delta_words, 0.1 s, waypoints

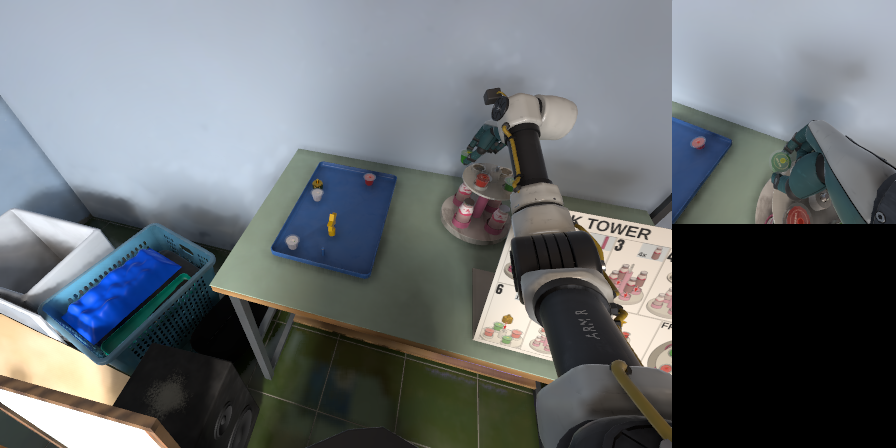R 337 465 675, -39 91 12, 31 0 95, 12, tips 14 28 124, 15 66 125, 6 45 63, -10 43 56, -22 42 51. Base. Head -20 43. Camera 656, 1 73 69, 100 -1 0

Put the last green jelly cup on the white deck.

R right 25 near 1 ccw 1 close 12t502510498i502490498m500500500r500500500l501499500 B500500500 E501499
